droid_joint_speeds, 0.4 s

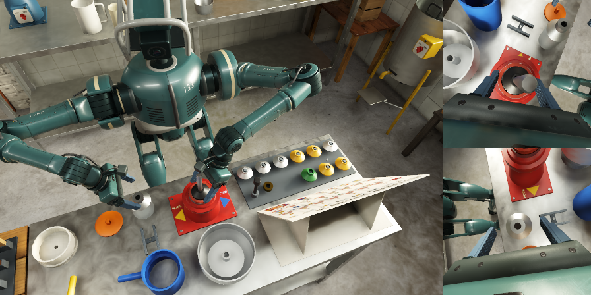R joints 123 74 -114 127 -59 68 -43, 346 -201 121, 1 49 -87, 100 0 0, 92. L joints -63 147 70 115 -69 48 -3, 407 3 122, 10 -49 -87, -98 -21 0, 74. Torso joints 296. Base. Camera 844 -93 926, -57 21 -80, 35 94 1

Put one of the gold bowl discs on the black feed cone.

[-0.04, 0.01, -0.11, 0.02, -0.08, -0.11, -0.04, 0.17, 0.00, 0.00, -0.02, 0.00, 0.00, -0.02, 0.00, 0.33, 0.040, 0.000, 0.000, 0.000]
